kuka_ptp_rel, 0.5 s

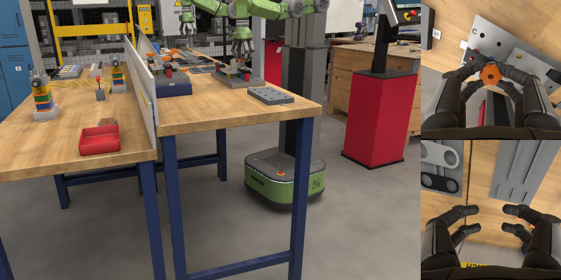R joints 26 -9 84 41 112 157 -4, 475 -389 1071, 0 -1 -100, 0 100 -1, 37, tips 19 -26 131, 18 26 131, -18 26 131, -18 -26 131. L joints 1 -24 95 32 47 -129 145, 491 207 1001, 0 0 -100, 17 -99 0, 16, tips 19 16 145, 18 -16 145, -18 -17 145, -18 16 145. Torso joints 807. Base. Camera 1422 1514 1225, -46 -81 -37, -86 50 -4

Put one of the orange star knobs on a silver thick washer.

R: PTP_REL {A1 -0.04, A2 0.10, A3 0.63, A4 -0.62, A5 -0.35, A6 0.37, A7 -0.30}
R: GRIP(36.9)
L: PTP_REL {A1 -0.02, A2 0.07, A3 -1.70, A4 1.33, A5 -0.29, A6 0.47, A7 -0.28}
L: GRIP(0.5)
SET_torso({t1 -2.7})
